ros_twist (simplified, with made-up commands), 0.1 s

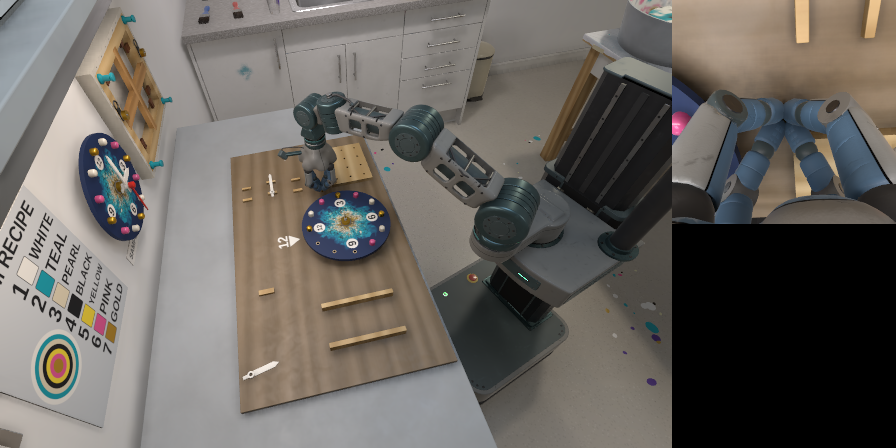R 466 -451 42, 0 0 -100, -92 -39 0, 6, tips 0 -12 158, 11 0 158, 0 13 158, -11 0 158. Base. Camera 786 300 839, -27 -57 -77, -87 50 -6

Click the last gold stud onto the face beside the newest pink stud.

twist: {linear: {x: 0.054, y: -0.023, z: -0.003}, angular: {x: 0.00, y: 0.00, z: 0.00}}
gripper: {position: 0.010}
thumb: {thumb_x: 0.000, thumb_y: 0.000, thumb_z: 0.000}
index: {index_x: 0.000, index_y: 0.000, index_z: 0.000}
middle: {middle_x: 0.000, middle_y: 0.009, middle_z: 0.000}
ring: {ring_x: 0.000, ring_y: 0.000, ring_z: 0.000}
cmd_vel: {linear: {x: 0.000, y: 0.000}, angular: {z: 0.00}}
